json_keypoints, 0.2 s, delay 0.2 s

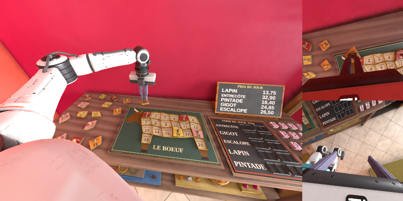R 335 -382 269, 0 0 -100, 0 -100 0, 128. L 519 378 92, 8 5 -100, 43 -90 -1, 11. Base. Head 36 38. Camera 140 51 466, 64 46 -62, 59 -81 0
{"right": {"points": [335.3, -382.1, 388.9, 335.3, -308.1, 268.9, 335.1, -456.1, 269.0]}, "left": {"points": [509.7, 372.4, 211.7, 525.9, 363.6, 92.1, 512.5, 392.1, 92.3]}, "base": [0.0, 0.0, 0.000], "head": [0.628, 0.663]}

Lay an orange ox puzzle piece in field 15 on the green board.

{"right": {"points": [335.1, -382.2, 389.0, 335.2, -308.2, 269.0, 335.0, -456.2, 269.0]}, "left": {"points": [475.3, 279.8, 210.9, 487.4, 273.1, 91.2, 481.5, 292.6, 91.3]}, "head": [0.626, 0.663]}
